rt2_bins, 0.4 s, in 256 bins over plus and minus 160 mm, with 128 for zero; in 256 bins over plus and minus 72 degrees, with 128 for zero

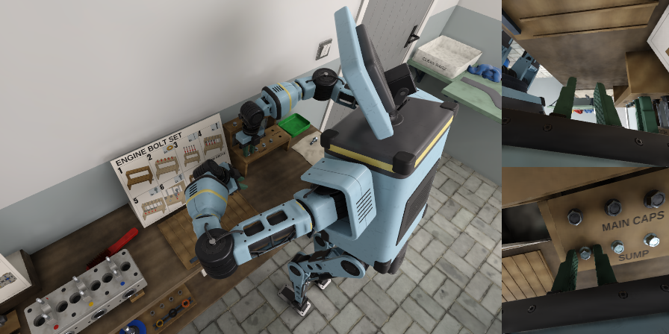R 465 116 110, 0 1 -100, -10 -99 -1, 24. L 367 250 108, -16 -67 -72, 91 -38 16, 26. Base. Camera -87 753 1002, 42 -50 -76, -71 -70 7

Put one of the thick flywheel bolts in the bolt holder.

0 123 111 144 132 133 121 177 128 128 128 128 128 128 194 128 128 128
